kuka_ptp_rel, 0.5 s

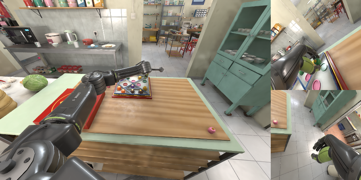R joints 103 105 -59 126 -88 97 -146, 290 -446 229, 0 0 -100, 97 -25 -1, 15, tips 15 32 125, 21 62 125, 4 62 125, -12 62 122, -27 64 109. L joints 86 31 -86 64 34 -63 70, 735 271 87, 31 15 -94, -86 -37 -34, 24, tips 16 -27 125, 24 -65 126, 7 -66 125, -10 -40 63, -22 -39 57. Torso joints 314. Base. Head 27 39. Camera 98 38 475, 70 36 -62, 46 -89 0

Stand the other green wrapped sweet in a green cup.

R: GRIP(14.7)
L: PTP_REL {A1 -3.22, A2 -0.13, A3 -0.24, A4 -0.23, A5 -2.89, A6 1.78, A7 2.59}
L: GRIP(21.2)
L: SET_middle({middle_x -1.1, middle_y -0.3, middle_z 0.1})
L: SET_ring({ring_x 0.1, ring_y 0.1, ring_z 1.1})
L: SET_little({little_x 0.7, little_y 0.0, little_z 0.9})
